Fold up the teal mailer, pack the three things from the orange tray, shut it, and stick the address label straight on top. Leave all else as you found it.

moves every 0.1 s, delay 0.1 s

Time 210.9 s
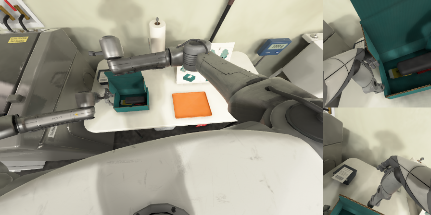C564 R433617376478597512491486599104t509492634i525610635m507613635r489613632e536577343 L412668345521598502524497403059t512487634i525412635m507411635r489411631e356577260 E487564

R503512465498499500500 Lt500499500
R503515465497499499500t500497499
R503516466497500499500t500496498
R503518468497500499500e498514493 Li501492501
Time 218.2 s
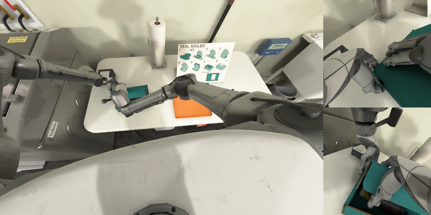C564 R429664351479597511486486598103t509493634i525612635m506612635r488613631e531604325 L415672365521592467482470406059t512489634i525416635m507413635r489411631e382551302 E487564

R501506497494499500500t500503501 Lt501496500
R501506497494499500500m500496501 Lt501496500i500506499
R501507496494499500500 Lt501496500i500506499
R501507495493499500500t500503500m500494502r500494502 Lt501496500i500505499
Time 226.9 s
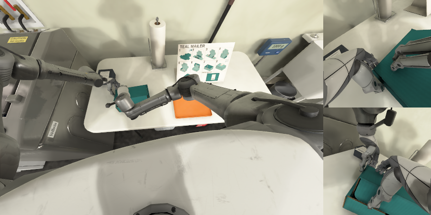C564 R431664348476596514480481596092t509490632i525598636m507598635r489597631e535605326 L415672365521592467482470406059t513487634i525411635m506411635r489411631e382551303 E487564

R500504498491498498500m499495502
R501505496491498498500m499493503r498501501
R501506496491498498500m500491502r499499500
R500506496490498498500m500489501r500499499 Li500503500
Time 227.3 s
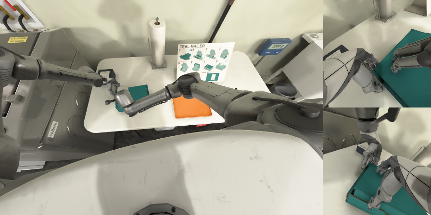C564 R431666347479598504478492597092t509490632i524597636m506599637r487598632e535604327 L415672365521592467482470406059t512487634i525412635m506411635r489411631e382551303 E487564

R500506495490498498500m501486499r501499499
R500505495491498499500m501499499 Lt500498501
R500502496493499499500m501507497 Lt500497501i499503501
R501501497495499499500m500509498
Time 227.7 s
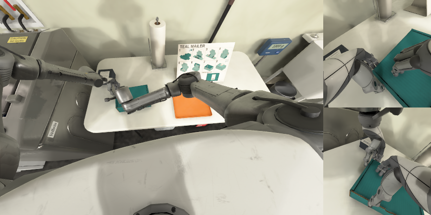C564 R431667345481598492476503597085t509494633i524597636m507593635r488598631e535603327 L415672364521592467482470406059t512487634i525412636m506411635r489411631e382551302 E487564

Rm500511499e498496502 Li499503500
Rm500504501r501498501
Rm500499501r501496502 Li500502499
R502502497500500501500r501498501 Lt501497499
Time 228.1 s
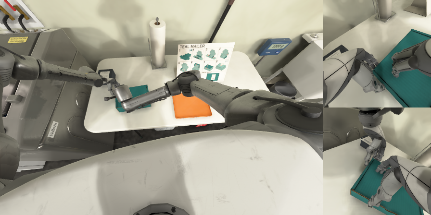C564 R431667345482598491475505597089t509494633i524597636m507601634r489598631e535602328 L415672364521592467482470406059t512487635i524412636m506411635r489411631e382551302 E487564

R505501494504501501500m500499500r500500499
R508500489509501501500m500502499r499501499
R512498485513502501500t500499500i500501500m500503499r499502499
R514497479514503502500t499496500i500508500m500508500r500508500e505511493 Li500502500
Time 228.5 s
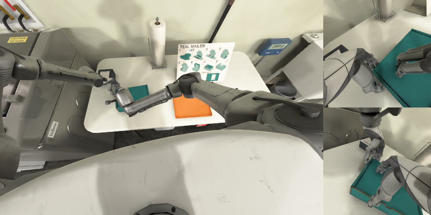C564 R434667342481598502477493597089t509494633i524597636m507601634r488598631e537605326 L415672364521592466482470406059t512487634i525412635m506411635r489411631e382551302 E487564

R513496473510502501500t499496500i500513500m500510501r500510500
R510497469506501500500i500513499m500510501r500512501
R508499469502500500500m500505501r500508500
R506503474
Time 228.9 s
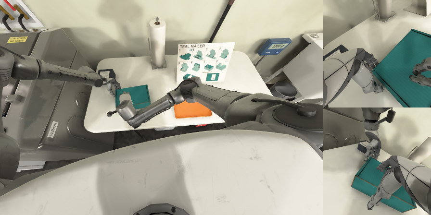C564 R437666332480597513479483596104t509490633i525612635m507612635r488611631e538609323 L415672364521592466482470406059t513487634i525412635m506411635r489411631e382551302 E487564

R504509484e499505494 Li500502500
R502512493e498503496
R501511497e499503497
R501508498e499503498 Lt500497500
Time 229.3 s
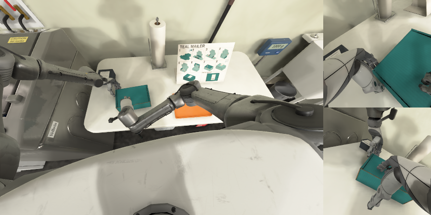C564 R438670327480597513479483596104t509490633i525612635m507613635r488613631e538612320 L415672364521592467482470406059t512487634i525412635m506411635r489411631e382551302 E487564

Lt500497501
R502502499
hold
hold
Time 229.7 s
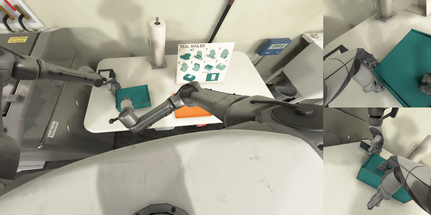C564 R438671327479597513479482596104t509490633i525612635m507614635r488613631e538613320 L415672365521592466482470406059t512487635i525412635m506411635r489411631e382551303 E487564

R501493500t501505501i500498501m499496501r500496500 L500495500500495500500i500501500m500502500r500502500e499498499
R501484500t501508501i500494501m499493501r500493500 L497488502500490500500t501495499m500505500r500506500e495495497
R501473500t502510500i500491500m500491500r500490500 L491480502501491500500t501492499i500499500m500509500r500509500e486493489
R503467501t502510500i500491500m500490500r500490500 L486473500501494500500t502491500i500499500m500510500r500510500e483489486
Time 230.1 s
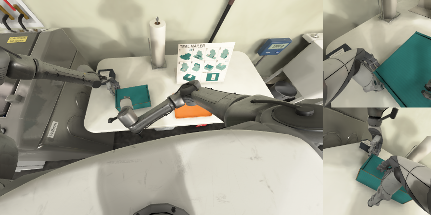C564 R439665326479597513479483596092t510498634i524605636m506607636r488606631e538611321 L413668365524592469491470405051t513481634i525412635m506417635r489417631e379548300 E487564

R512471508498500499500t502510500i500491500m500489500r500490500 L490464498t500498500i500501500m500503500r500502500e485480488
R523480517496500498500t502510500i500490500m500489500r500490500 L496457498501499500500t501489498i500510499m500501499r500501500e488473488
R535489526493500496500t502511500i500490500m500489500r500489500 L497463499505499502500t500501500i500501500m500501500r500501500e485482485
R542491532492500496500t502511500i500490500m500490500r500489500 L496472501509498503500t500499500i500502500m500504500r500505500e476498474
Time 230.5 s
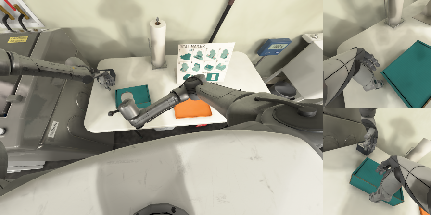C564 R447656333482598507478489597065t512511634i524593636m506593636r488592631e547605328 L409652366524593473494473404037t515473633i525418635m506421634r489421631e372539294 E487564

R544493534491500496500t502510501i500490500m500490500r500489500 L493484501513498503500t500499501i500502501m500503501e470522467
R543494533491500495500t501509501i500490500m500489500r500490500 L490494501516498503500i500508500m500504500e471538462
R542494532491500495500t501509500i501490500m500489500r500489500 L489500502518497503500t500499500i500504500m501500500e476546463
R541494531492500496500t502509500i501489500m500489500r500489500 L489503503519496504500t501486497i499508499m500505499e482550464
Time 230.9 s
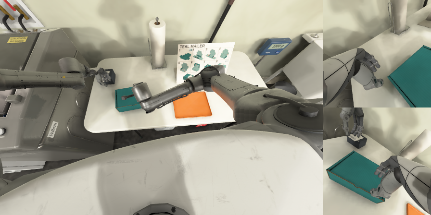C564 R463655345488599496478501598043t514522635i524581636m506581636r488580631e561599333 L405649368519598490497490400033t515473634i525421635m506425635r489426631e363547283 E487564

R533496524494500497500t502510500i500489500m500489500r500489500 L490506503519497504500t500500501i500501500m500501500e488554466
R522496516496500498500t502511500i500489500m500489500r500490500 L489507503518497504500t500502501i500504500
R511498507t502510500m500494500r500496500 L488509503518497503500
Rt501504500i500493500m500494500r500496500 L488509504518497503500
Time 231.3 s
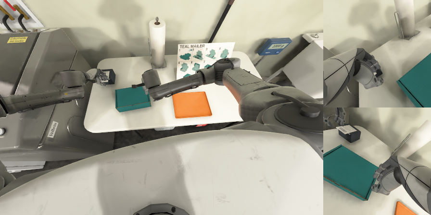C564 R474653354492599488478510597014t516536635i525566636m506566636r488566631e574591336 L400650371512597519502519402029t515471634i525426635m506427635r489426631e356571265 E487564

Rt500502499i500497499m500498499r500496500 L489510503518497504500
Rt501507497i499494498m500496498 L489511504518496504500
Rt500501500i500498500m500498500r500499500 L489512504519496504500
Rt500502500i500498500m500499500r500499500 L489513505518497504500
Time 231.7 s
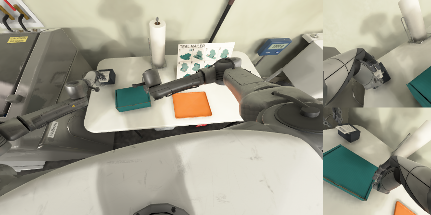C564 R475653354492599488478510597004t517542633i525561635m506562635r488562631e574591336 L395654375506590543505543410029t515472634i525427635m506427635r489426631e362594252 E487564

Rt500510497i499494498m500497499 L488515505517497504500
Rt500498501i500501500m501500500r500500501 L488517506516497504500
Rm500501501r500501500 L486521505513497503500
Rt499495502m500501501r501500500 L484526503510497503500
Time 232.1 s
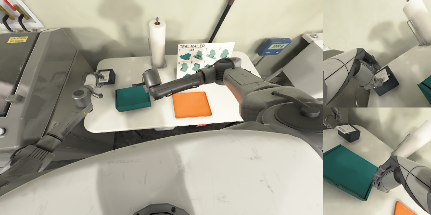C564 R475653354492599488478510597004t517541634i525561635m507561635r488562632e574591336 L389659379500579562504562421029t515472634i525427635m506427635r489426631e385623243 E487564

Rr500500499 L485529501509497502500
L490528500507497502500
L494523502506497502500
Rr500500501 L496513502504498501500
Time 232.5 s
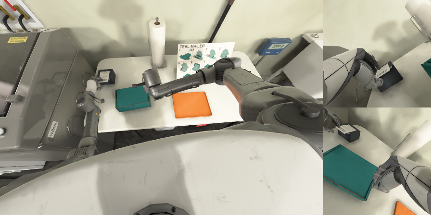C564 R474653354492599488478510597006t517540635i525562635m507561635r489562631e573591336 L383669381496572569505570428029t515472634i525427635m506427635r489426631e416637250 E487564

L499506500
hold
hold
hold
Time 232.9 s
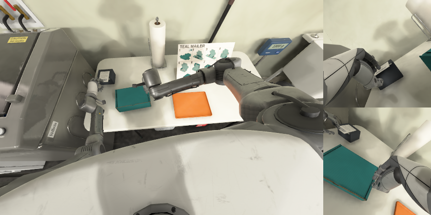C564 R474653354492599488478510597006t517540635i525562635m507561635r489562632e574591336 L382671381495571571505571429029t515472634i525427635m506427635r489426631e420637252 E487564

hold
L501498500
L502498500
hold
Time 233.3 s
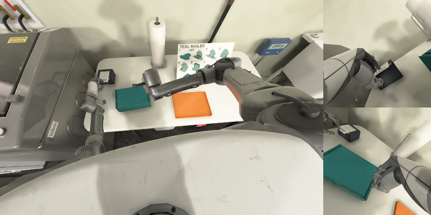C564 R474653354492599488478510597006t517540635i525562635m507561635r489562632e573591336 L383671381495571570505571429029t515472634i525427635m506427635r489426631e419637252 E487564

hold
hold
L501499506
L501500512500499500500
L502500517
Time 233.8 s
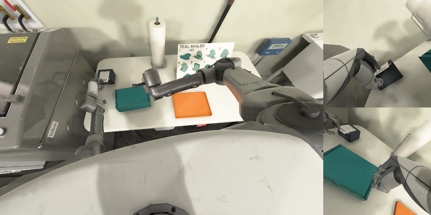C564 R474653354492599488478510597006t517540635i525562635m507561635r489562632e573591336 L383671383495571571505571430029t515472634i525427635m506427635r489426631e420636255 E487564

L501500518500498500500
L500498516
L500498512
L499498506
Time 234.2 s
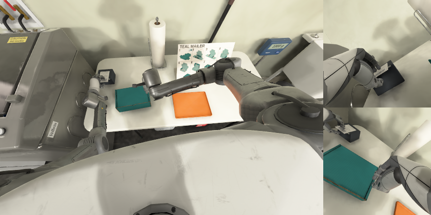C564 R474653354492599488478510597006t517540635i525562635m507561635r489562632e573591336 L383671389494571571507571430029t515472634i525427635m506427635r489426631e422634262 E487564

hold
hold
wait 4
L500498498
hold
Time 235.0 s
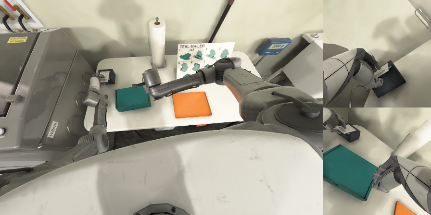C564 R474653354492599488478510597006t517540635i525562635m507561635r489562632e573591336 L383671391494571570507571430029t515472634i525427635m506427635r489426631e422633264 E487564

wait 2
Lt501496500i500503500m500502500r500503500
Lt501495500i500504500m500504500r500505500
Lt501495500i500504500r500505500
Lt501495500i500504500m500504500r500505500
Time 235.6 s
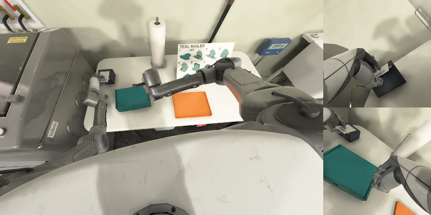C564 R474653354492599488478510597006t517540635i525562635m507561635r489562632e573591336 L382671391494571570507571430022t515468634i525430635m506429635r489429631e422633263 E487564

Lt501495500i500504500m500504500r500505500
Lt501496500i500505500m500504500r500505500
Lt501496500i500505500m500504500r500505500
Lt501496500i500505500m500504500r500505500
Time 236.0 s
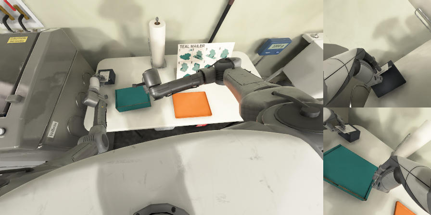C564 R474653354492599488478510597006t517540635i525562635m507561635r489562632e573591336 L382671391494571570507571430011t516463634i525435635m506434635r489436631e422633263 E487564

Lt501496500i500505500m500504500r500505500
Lt501496500m500504500r500505500
Lt501495500i500500499m500504501r500505500
Lt500497499i500502499m501500500
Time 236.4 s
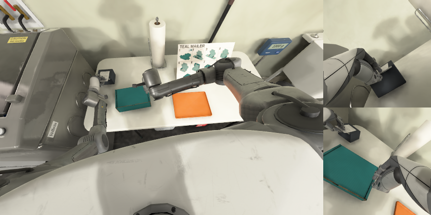C564 R474653354492599488478510597006t517540635i525562635m507561635r489562632e573591336 L382671391494571570507571430005t517460635i525439636m506438635r489441631e422633264 E487564

Lt501492497i499506498m500501498r500502499
Lt501492497m500502498r500503499
Lt501492498
Lt500494498r500502499
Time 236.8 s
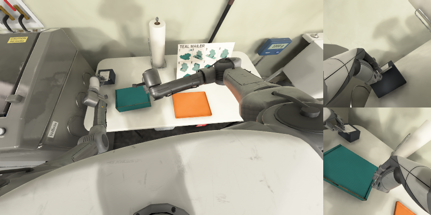C564 R474653354492599488478510597006t517540635i525562635m507561635r489562632e573591336 L382671391494570571507571430002t517458634i525440635m507439635r489442632e422633264 E487564

Lt500494498r500503499
Lt500493497i499506498m500502499
Lt500492497r500503499
L501497500t500491497i499507498m500503499r500504498
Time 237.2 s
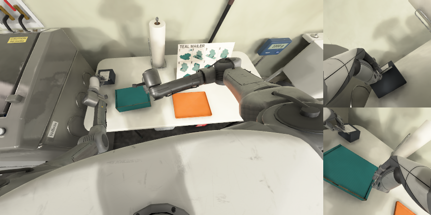C564 R474653354492599488478510597006t517540635i525562635m507561635r489562632e573591336 L382671391494570571507571430001t517457634i525440635m507439635r489442632e422633264 E487564

L501491501t500491497
L500483502t500490497i499507498
L500476502t500489496i499507497
L500467501t500490496i499508497m499502499r500501500
